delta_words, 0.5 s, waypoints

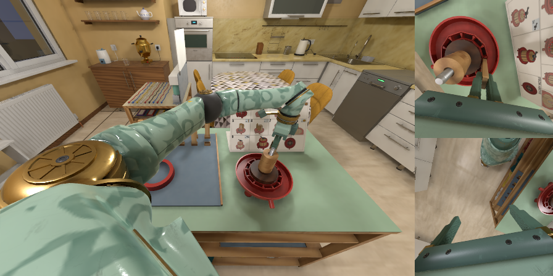R 413 186 -91, 0 100 0, -65 0 76, 110. L 280 391 422, 0 100 0, 53 0 85, 11. Base. Head 50 40. Camera 564, 0 64 77, 100 0 0

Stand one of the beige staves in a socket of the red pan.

R right 0 L down 20 close 11
